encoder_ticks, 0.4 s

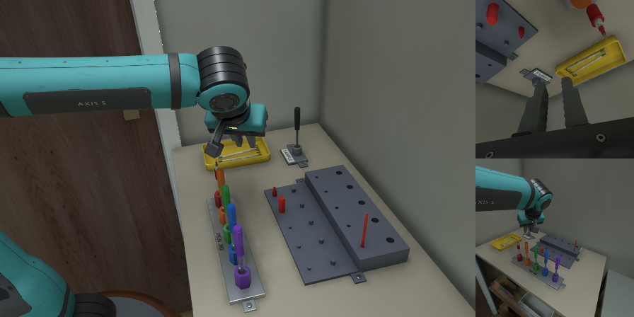R joints 0 -21 119 31 70 -71, 491 110 177, 24 48 -84, -89 45 0, 18. Camera 363 -569 597, 13 82 -56, 97 -21 -8
2044,1805,3398,2400,2841,1245,18

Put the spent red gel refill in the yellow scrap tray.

2098,1699,3513,2588,2705,1234,18
